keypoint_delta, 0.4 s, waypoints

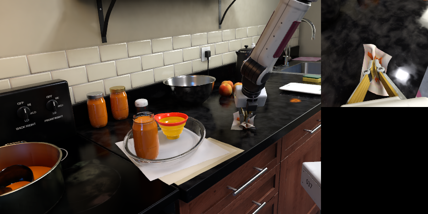R 299 388 1008, 5 80 59, 100 0 -8, 2. Camera 409, -2 30 95, 100 7 0

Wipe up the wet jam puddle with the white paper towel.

R491458502496501500505501499
